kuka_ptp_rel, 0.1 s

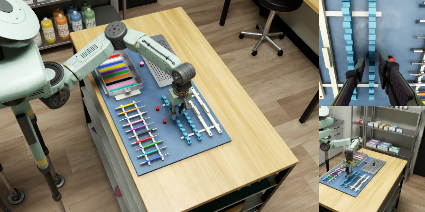R joints -24 106 83 95 -107 -95 -162, 695 -220 77, 0 1 -100, -100 0 0, 27. Torso joints 618. Base. Camera 186 -983 1289, 30 54 -79, 91 -41 6

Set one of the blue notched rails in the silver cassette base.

PTP_REL {A1 0.01, A2 -0.08, A3 0.06, A4 0.00, A5 0.08, A6 0.05, A7 0.01}
